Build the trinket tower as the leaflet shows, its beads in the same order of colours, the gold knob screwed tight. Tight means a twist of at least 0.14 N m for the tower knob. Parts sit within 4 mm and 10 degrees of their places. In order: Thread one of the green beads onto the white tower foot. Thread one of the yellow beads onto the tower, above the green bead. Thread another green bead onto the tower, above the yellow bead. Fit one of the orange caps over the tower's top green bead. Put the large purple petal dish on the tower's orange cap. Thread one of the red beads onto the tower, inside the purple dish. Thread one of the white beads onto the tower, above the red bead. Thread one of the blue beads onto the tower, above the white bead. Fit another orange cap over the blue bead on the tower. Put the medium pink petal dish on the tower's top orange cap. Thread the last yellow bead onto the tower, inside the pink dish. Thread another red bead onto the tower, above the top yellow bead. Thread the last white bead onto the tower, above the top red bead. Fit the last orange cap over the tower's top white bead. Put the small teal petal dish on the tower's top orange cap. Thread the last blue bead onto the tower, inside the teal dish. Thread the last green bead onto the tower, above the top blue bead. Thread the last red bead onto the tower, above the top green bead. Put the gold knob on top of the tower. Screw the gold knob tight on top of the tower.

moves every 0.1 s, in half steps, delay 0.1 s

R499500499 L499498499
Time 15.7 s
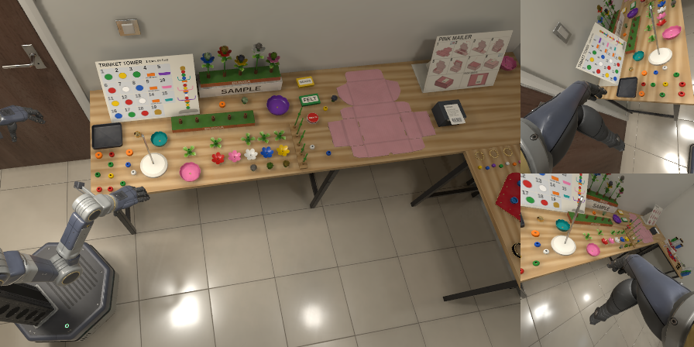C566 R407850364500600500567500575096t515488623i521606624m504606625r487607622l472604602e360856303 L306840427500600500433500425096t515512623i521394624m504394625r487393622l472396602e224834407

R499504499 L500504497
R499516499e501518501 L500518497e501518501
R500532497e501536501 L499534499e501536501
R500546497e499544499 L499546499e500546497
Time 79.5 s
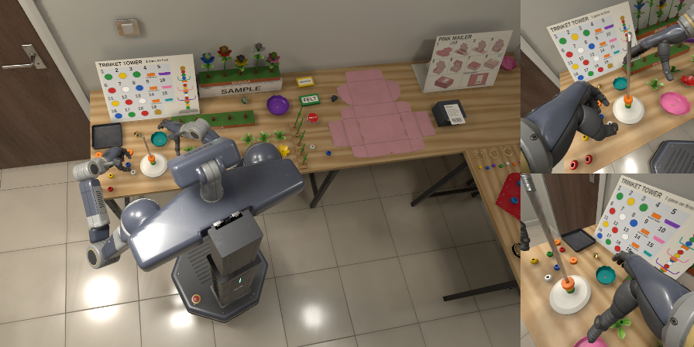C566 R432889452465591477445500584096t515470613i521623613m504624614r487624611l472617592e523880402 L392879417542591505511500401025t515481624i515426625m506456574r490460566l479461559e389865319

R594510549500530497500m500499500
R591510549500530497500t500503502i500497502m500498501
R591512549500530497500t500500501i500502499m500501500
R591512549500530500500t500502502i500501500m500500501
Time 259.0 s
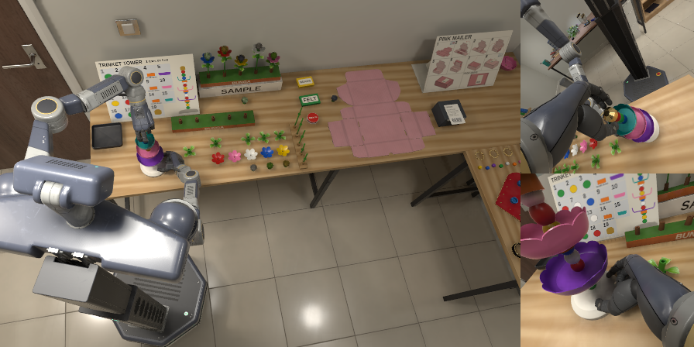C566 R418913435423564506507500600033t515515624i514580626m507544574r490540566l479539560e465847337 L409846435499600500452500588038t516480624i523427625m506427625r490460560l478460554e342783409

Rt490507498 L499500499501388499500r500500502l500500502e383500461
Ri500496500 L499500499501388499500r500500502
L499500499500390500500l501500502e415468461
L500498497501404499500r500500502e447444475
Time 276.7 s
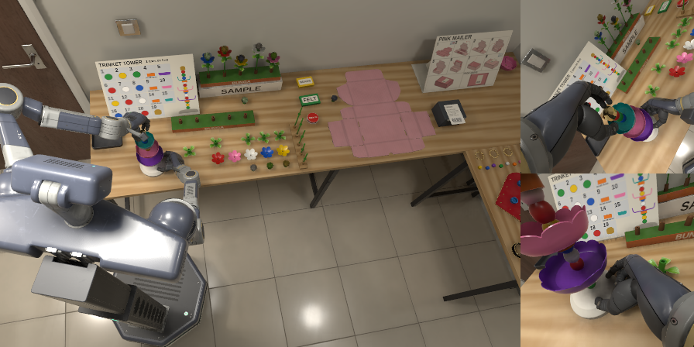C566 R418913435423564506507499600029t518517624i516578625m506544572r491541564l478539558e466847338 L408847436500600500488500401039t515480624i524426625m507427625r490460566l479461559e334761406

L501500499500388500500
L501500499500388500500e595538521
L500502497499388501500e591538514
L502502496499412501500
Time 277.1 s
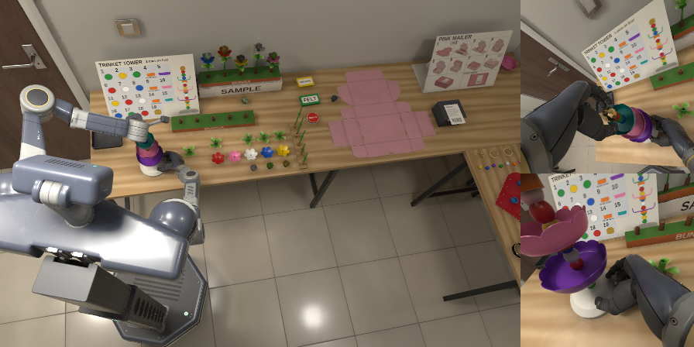C566 R418913435423564506507499600029t518517624i516578625m506544572r491541564l478539558e466846338 L409847436500600501565500424039t515480624i524426625m507427625r490460566l479461559e354769411

L502500496499456501500
hold
L497500497
hold
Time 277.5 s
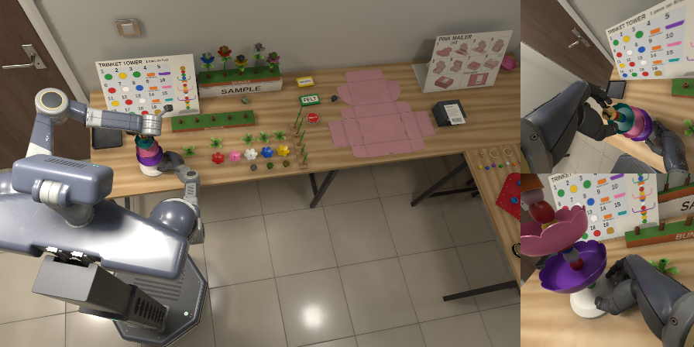C566 R418913435423564506507499600029t518517624i516578625m506544572r491541564l478539558e466846338 L409847435500600500579500438039t515480624i524426625m507427625r490460566l479461559e358771411

Lt500492500i500508500m500508500
L500500500500502500500t500496500i500501500m500501500
Lt501484497i499507499m499507498r500500498l500499498
L500498500500502500500t499496500i500505500m499500500r500500501l501500500
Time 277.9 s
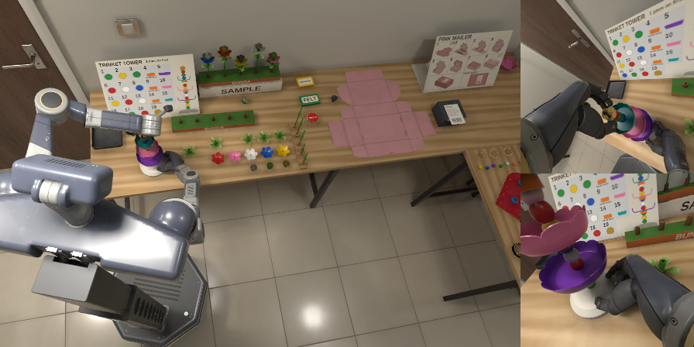C566 R418913435423564506507499600029t518517624i516578625m506544572r491541564l478539558e466846338 L409847435500600500578500438028t516473624i524430625m506430625r490460565l479461559e358772411

L499498501500502500500i500504500m500499500r500500501l500500501
L497500500500502500500t500495499m500503499r500500501l500500501
L499500499500526500500t502479493i498507497m500510496r500500497l500500498e483488499
L499500499500570500500t503477492i498508497m500511497
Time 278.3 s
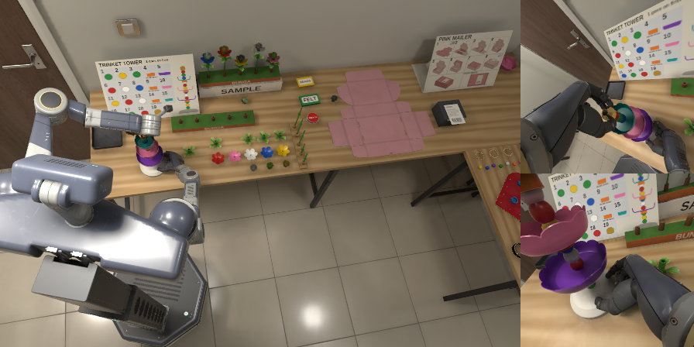C566 R418913435423564506507499600029t518517624i516578625m506544572r491541564l478539558e466846338 L409847436500600500567500426022t516470623i523434625m506432624r490460564l479461558e356770411

L497498500500600500500t502478492i499508497m500510497r500500497l501499497e425462490
L496498498500608500500t502476490i499510497m500511496r500500497l501499497e412460483
L497498500500610500500t501472488i499512496m500513495e408466476
L500498500499610499500t501469486i498513496m500514494r500500497l500500498e407468469
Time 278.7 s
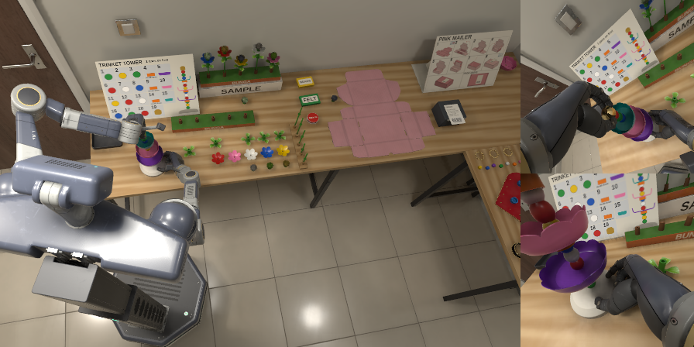C566 R418913435423564506507499600029t518517624i516578625m506544572r491541564l478539558e466847338 L409848436499600500504500400020t518469623i523435624m506433624r490460561l479460555e339763408

L499496499499604499500t501468485i498514495m499515494r500500497l500500498e419466465
L499498499500594497500l500500498e443462468
L500498500500586497500t500470487i498513496m500514495r500499497l500499498
L501496501499566499500
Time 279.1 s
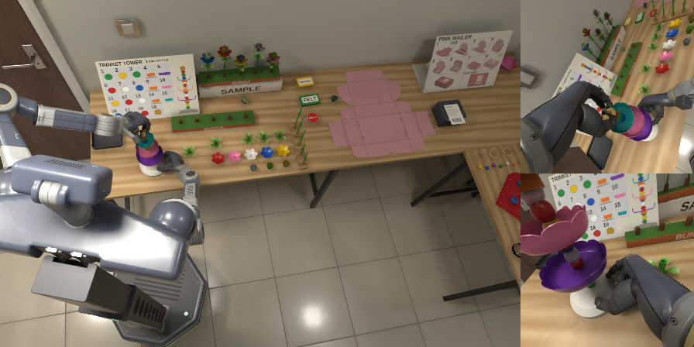C566 R418913435423564506507499600029t518517624i516578625m506544572r491541564l478539558e466847337 L408848435499600500437499422019t518468623i523435624m505433624r491459558l479460553e327754401

L503496503499546499500
L503496503501538499500t499472488r499499499l500499499
L501496501501536499500e482518498
L501498501500536500500t498473488i499512496m500513495r499499499
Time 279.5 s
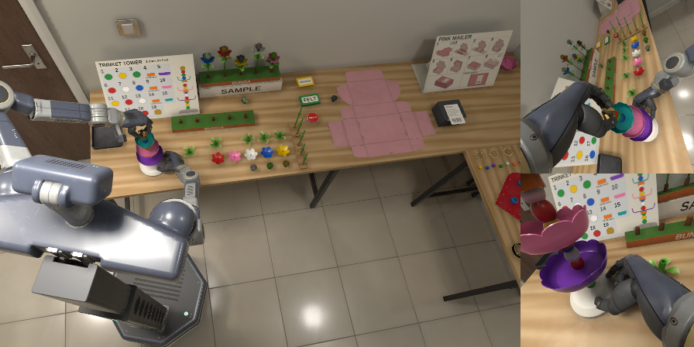C566 R418913435423564506507499600029t518517624i516578625m506544572r491541564l478539558e466847337 L408847436499600500416500446020t518468623i523435624m506433624r490458556l478458551e327751400

L501498499500536500500r500498499
L500498497500544500500t498474489
L501498499500556500500i498511497r500499500
L501498499500562500500
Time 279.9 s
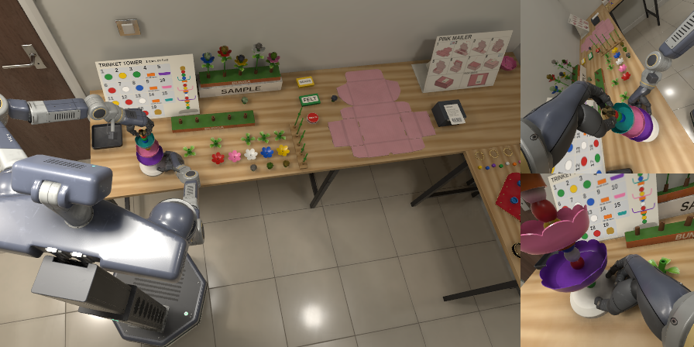C566 R418913435423564506507499600029t518517624i516578625m506544572r491541564l478539558e466847337 L408847436500600500403500476020t517468623i524435624m506432624r490457556l478458551e318769399

L501498499500570500500e518574511
L503498500499590501500
L504498499499606501500t498475489e576538536
L503498497499610501500
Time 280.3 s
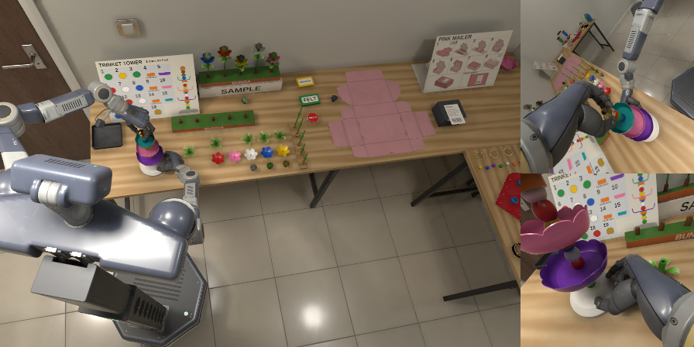C566 R418913435423564507507499600029t518517624i516578625m506544572r491541564l478539558e466847337 L408847436500600500408500538020t517468623i523435625m506432624r490457556l478458551e326782403

L503498497501612501500e613504540
L504498496500612503500
L503498497500612503500e631490524
L503498497500612503500t497475490i499510497m500512496
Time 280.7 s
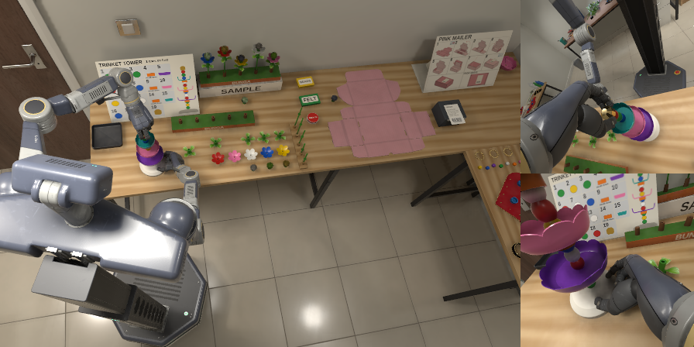C566 R418913435423564506507499600029t518517624i516578625m506544572r491541564l478539558e466847337 L408848436501600500465500594020t517469623i523435625m506433624r490457556l478458551e350782410

L503498497500600503500
L503498494500558503500
hold
L497498497
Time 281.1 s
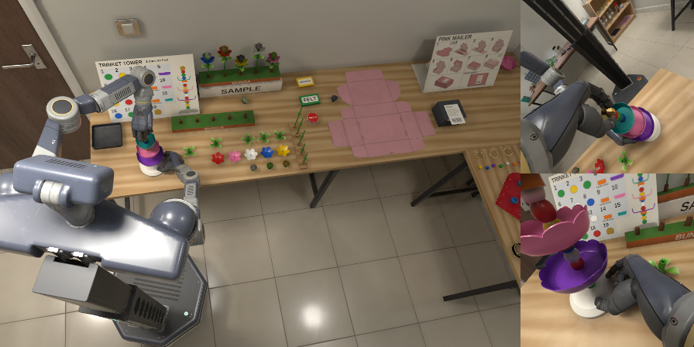C566 R418913435423564506507499600029t518516624i516578625m506544572r491541564l478539558e466847337 L409847436501600499510501599020t516469623i524435624m506432624r490457556l478458551e363782411

hold
hold
L501498499501502501500
Le507508499
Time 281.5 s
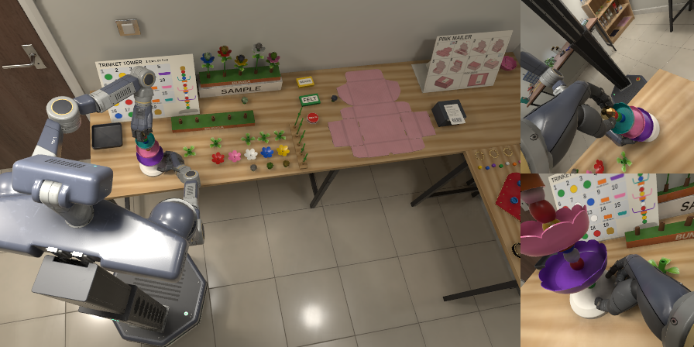C566 R418913435423564506507499600029t518516624i516578625m506544572r491541564l478539558e466847337 L409847436500600499511500599020t516469623i524435624m506432624r490457556l478458551e364782411

Lt499479492i499507498m500511496
Lt499491497i499503499m500505498
Lt500501500i500499500m500499500
L500498497501502501500t500502500i500498500m500498500
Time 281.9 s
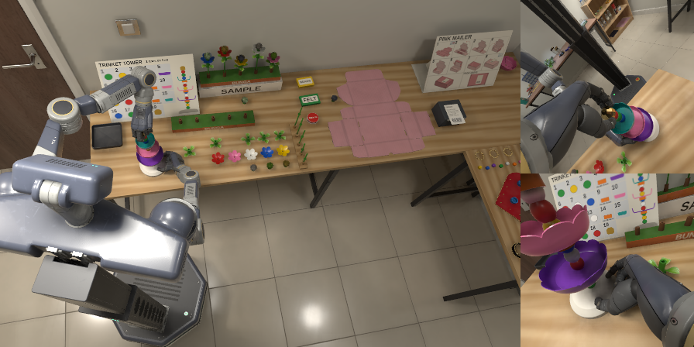C566 R418913435423564506507499600029t518516624i516578625m506544572r491541564l478539558e466847337 L408847436500600500511500599022t516470623i524434625m506431624r490457556l478458551e364783410

L500498497501500501500t499502500i500497500m500497500
L502498496500464500500t499503500i500497500m500496500
L500500497501418499500t499507500i500494500m500496500r500502503l500502502
L496500498501394499500t499508501i499494501m500498501r500501503l500501503
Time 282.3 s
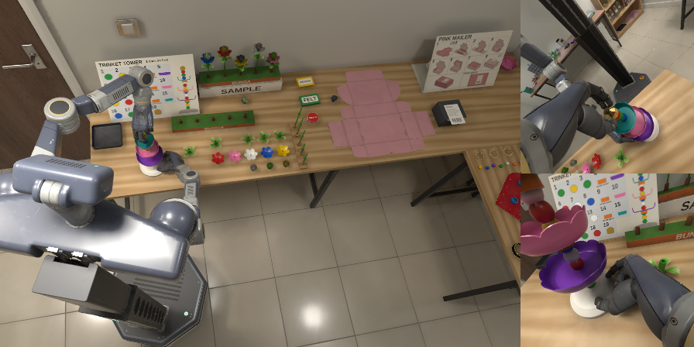C566 R418913435423564506507499600029t518517624i516578625m506544572r491541564l478539558e466847337 L409848436500600500483499599032t515475624i524430625m506427624r490457557l478459552e356785410

L496498498500390500500i500497501r500502506l501502506
L497498497499388499500t500502500r500500504e382524469
L499500499501388499500i500501500r500500502l500500503
L499500499501390499500r500500502l500500502e394504456
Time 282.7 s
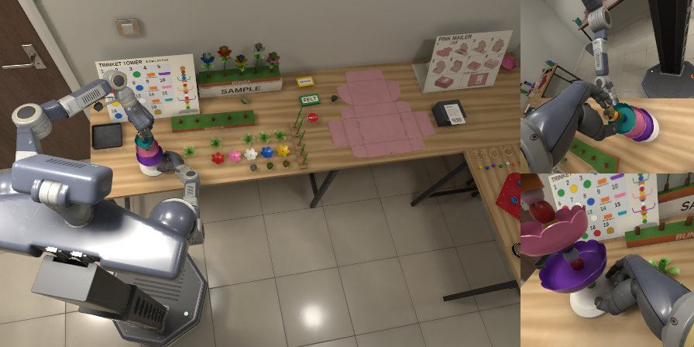C566 R418913435423564506507499600029t518517624i516578625m506544572r491541564l478539558e466847337 L408847436499600500416499554039t515480624i524426626m506426625r490459562l479461557e331790404

L500498497500394497500r500500502
L500498497500406497500e435464470
L502500496501422499500r500500502l501500501e465418491
L500500497500432500500e490394501
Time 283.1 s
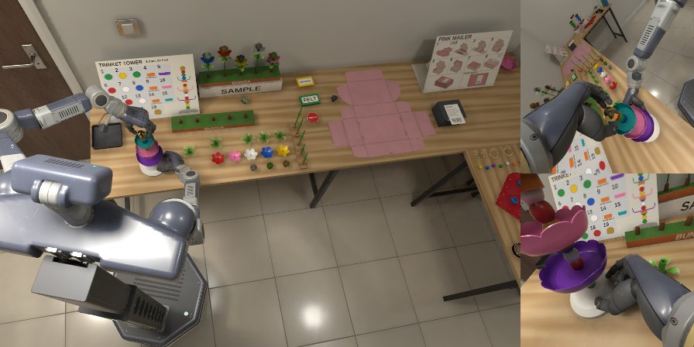C566 R418913435423564506507499600029t518517624i516578625m506544572r491541564l478539558e466847337 L408847436499600501401499487039t515480624i524427626m506426625r490459564l479461559e316780398

L501500499500438500500r500501501
L501498499500444500500r500501501
L503498497499450499500e536420510
L501500499499454499500
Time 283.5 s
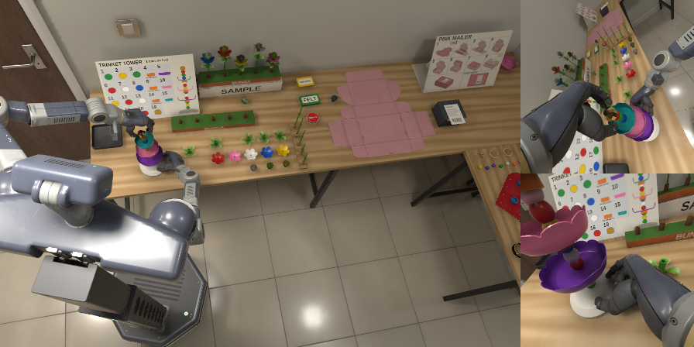C566 R418913435423564506507499600029t518517624i516578625m506544572r491541564l478539558e466847338 L408847436499600500415499447039t515480624i524427626m506426625r490460566l479461559e320761400

L503500497499454499500
L502500496500446500500
L501500499500432500500
L501496501501422499500e530540521
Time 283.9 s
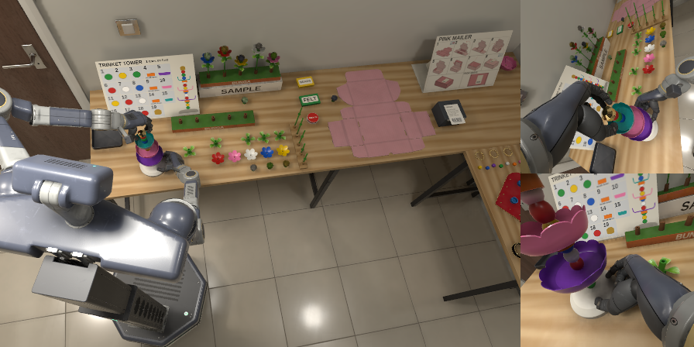C566 R418913435423564506507499600029t518517624i516578625m506544572r491541564l478539558e466847337 L408848435499600499449499414039t515480624i524427626m506426625r490460566l479461559e323762402

L501498501501410499500
L503498500503398500500e578534535
L503500500501390501500
L503500500500388500500e601536530
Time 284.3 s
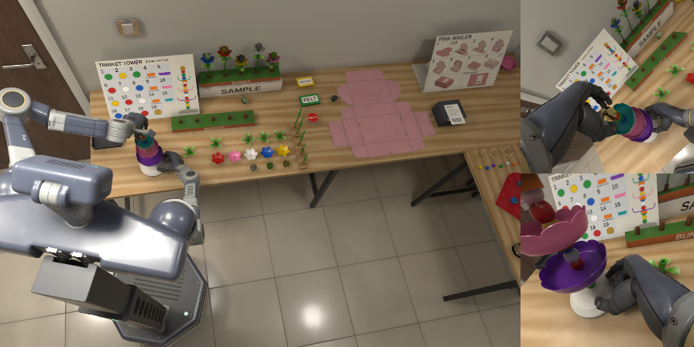C566 R418913435423564506507499600029t518517624i516578625m506544572r491541564l478539558e466848337 L409847436500600500513500401039t515480624i524427626m506426625r490460566l479461559e338770408

L501500499499388501500
L500500497499388501500e593534513
L500502494499420501500
L502500496499466501500
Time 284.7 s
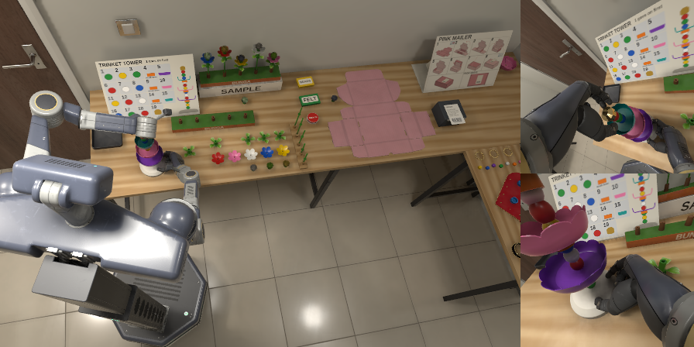C566 R418913435423564506507499600029t518517624i516578625m506544572r491541564l478539558e466847337 L409847436500600500578500438039t515480624i524427626m506426625r490460566l479461559e355776411

hold
hold
L499500499
hold
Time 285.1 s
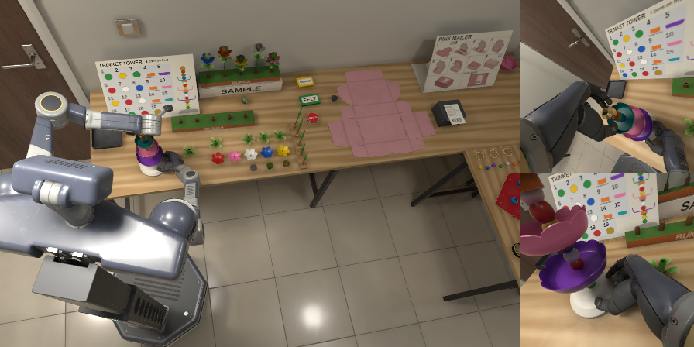C566 R418913435423564506507499600029t518517624i516578625m506544572r491541564l478539558e466847337 L409847436500600500579500438039t515480624i524427626m506426625r490460566l479461559e356777411

Lt500496501i500506500m500505500
hold
L497498500500502500500t500496500i500506500m500505500
Lt500495500i500506500m500505500
L497500500501502499500t500495500i500506500m500505500
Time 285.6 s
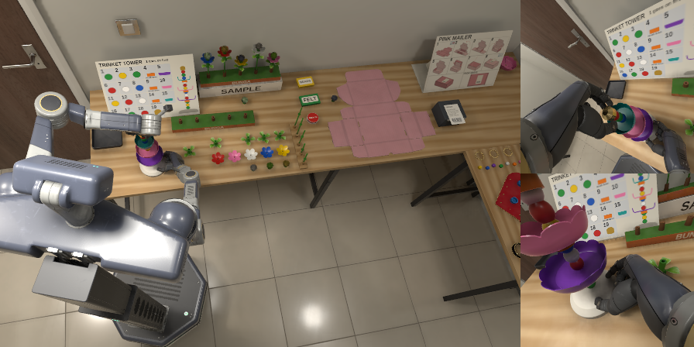C566 R418913435423564506507499600029t518517624i516578625m506544572r491541564l478539558e466847337 L408847436500600500578500437026t515474624i524434626m506433626r490460566l479461559e356777411

L499500499t500496500i500501500m500503500
L500500497500516500500t500497499i499503499m500502499
L500500497500556500500t501482494i498511496m500509496r500500498l500500499
L499500499500590500500t503469488i497518494m499516493r500500497l500500497e431470493
